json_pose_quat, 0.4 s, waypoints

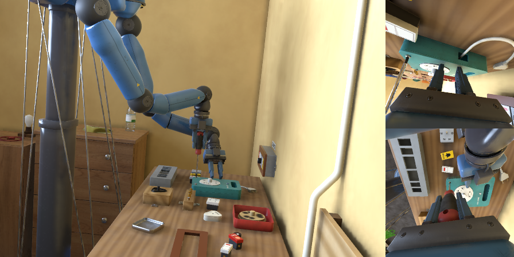R 439 169 185, 1 -2 -100, 98 21 0, 33. L 528 177 60, 20 -68 -70, 96 28 0, 29. Base. Camera 576 -1520 489, -10 99 -14, 99 11 9
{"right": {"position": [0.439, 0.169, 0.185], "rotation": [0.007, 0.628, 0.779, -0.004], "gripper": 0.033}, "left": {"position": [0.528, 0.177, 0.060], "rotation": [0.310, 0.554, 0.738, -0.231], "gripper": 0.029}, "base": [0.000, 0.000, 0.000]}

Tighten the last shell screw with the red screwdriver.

{"right": {"position": [0.441, 0.169, 0.196], "rotation": [0.003, 0.578, 0.816, -0.005], "gripper": 0.000}, "left": {"position": [0.527, 0.177, 0.058], "rotation": [0.308, 0.554, 0.738, -0.230]}}
